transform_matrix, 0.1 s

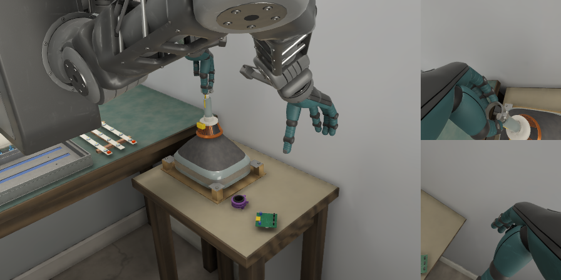R 398 -363 295, 0 0 -100, 100 0 0, 96, tips 15 -12 123, 21 106 124, 4 106 125, -13 107 122. L 473 29 289, 0 1 -100, -78 -63 0, 27, tips 15 -25 124, 24 -68 125, 6 -67 125, -10 -43 56. Base. Camera -241 -804 714, 57 67 -48, 74 -67 -6
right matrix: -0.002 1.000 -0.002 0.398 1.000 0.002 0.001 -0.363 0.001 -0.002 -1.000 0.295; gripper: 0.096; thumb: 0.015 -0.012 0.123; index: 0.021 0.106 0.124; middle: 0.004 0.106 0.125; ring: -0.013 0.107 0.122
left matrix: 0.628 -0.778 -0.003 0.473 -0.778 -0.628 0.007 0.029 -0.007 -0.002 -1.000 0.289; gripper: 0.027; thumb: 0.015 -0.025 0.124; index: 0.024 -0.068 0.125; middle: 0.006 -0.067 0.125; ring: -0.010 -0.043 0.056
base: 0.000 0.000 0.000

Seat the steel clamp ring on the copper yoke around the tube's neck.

right matrix: -0.001 1.000 -0.002 0.398 1.000 0.001 0.002 -0.363 0.002 -0.002 -1.000 0.295
left matrix: 0.635 -0.773 0.001 0.472 -0.773 -0.635 0.005 0.028 -0.003 -0.004 -1.000 0.286; gripper: 0.012; thumb: 0.017 -0.044 0.119; index: 0.022 -0.057 0.123; middle: 0.006 -0.058 0.122
